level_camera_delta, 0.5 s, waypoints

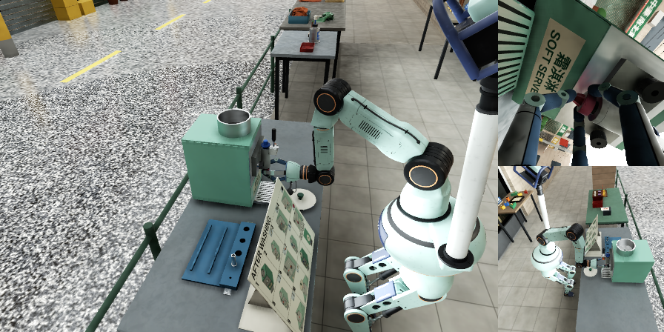R 38 839 1098, -97 7 24, -7 -100 2, 25, tips 0 -16 143, 22 8 145, -21 8 145. Base. Camera 1714, -2 59 80, 100 4 0

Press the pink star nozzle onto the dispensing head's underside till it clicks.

R500497500500500501485t500505497i479497491m520496491
